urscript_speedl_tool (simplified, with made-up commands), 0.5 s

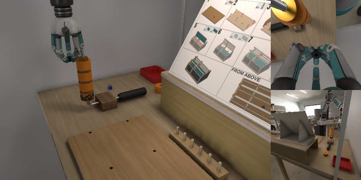R -247 279 818, 0 100 -1, -79 0 62, 22, tips 0 -20 146, 19 -7 145, 13 16 145, -10 15 145, -17 -6 144. Base. Camera 455, 0 45 89, 100 0 0

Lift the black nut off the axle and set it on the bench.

speedl(in_tool([-0.016, 0.070, 0.155, -0.01, -0.01, 0.67]), a=5)
rq_move(243)
set_thumb([0.002, 0.000, 0.000])
set_index([0.000, 0.000, 0.000])
set_middle([0.000, -0.002, 0.000])
set_ring([-0.003, 0.000, 0.000])
set_little([0.000, 0.000, 0.000])
set_base([0.000, 0.000, 0.000])
